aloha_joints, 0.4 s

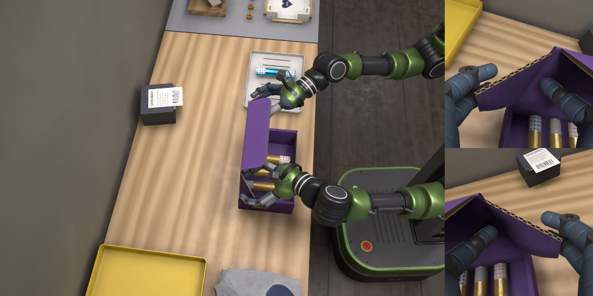R joints -13 -3 110 32 -41 86, 633 -94 189, 84 -11 -52, -21 -96 -15, 47, tips 0 -32 145, 12 32 147, -12 33 147. L joints 6 5 102 62 -66 56, 670 165 191, 84 -14 -52, -7 -99 15, 46, tips 0 31 145, 12 -31 147, -12 -33 147. Torso joints 665. Base. Camera 717 606 1186, 1 -49 -87, -100 2 -3
[0.111, 0.083, 1.774, 1.075, -1.150, 0.976, 0.36, 0.000, 0.031, 0.145, 0.012, -0.031, 0.147, -0.012, -0.033, 0.147, -0.232, -0.051, 1.921, 0.559, -0.708, 1.507, 0.37, 0.000, -0.032, 0.145, 0.012, 0.032, 0.147, -0.012, 0.033, 0.147, 0.665, 0.000, 0.000, 0.000]

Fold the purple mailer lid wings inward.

[-0.038, -0.019, 1.849, 0.927, -0.782, 1.214, 0.34, 0.000, 0.030, 0.146, 0.012, -0.031, 0.147, -0.012, -0.030, 0.147, -0.426, -0.040, 1.866, -0.135, -0.491, 2.268, 0.34, 0.000, -0.030, 0.145, 0.012, 0.030, 0.146, -0.012, 0.030, 0.146, 0.665, 0.000, 0.000, 0.000]
